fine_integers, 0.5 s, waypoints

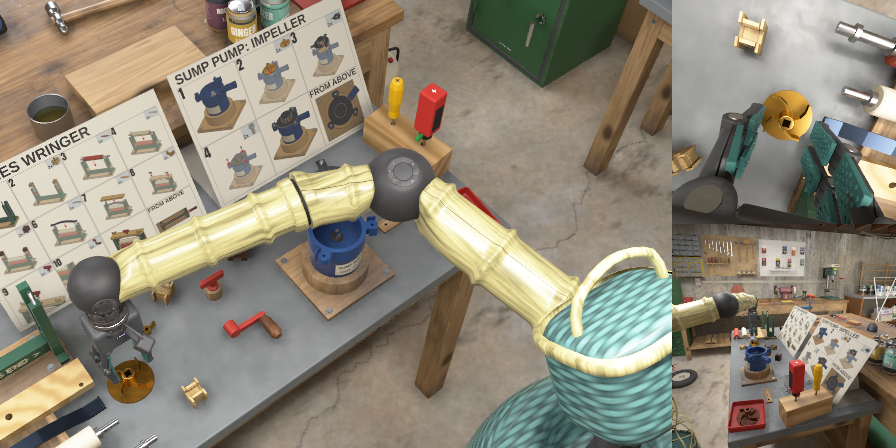R 648 415 95, 0 0 -100, -13 99 0, 52. Base. Camera -73 480 1371, 49 -33 -80, -52 -85 3
64847,41511,9535,-1985,31340,1,5210,0,0,0

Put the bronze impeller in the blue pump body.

65037,41973,3695,-1990,31281,-35,3311,-1,0,-3
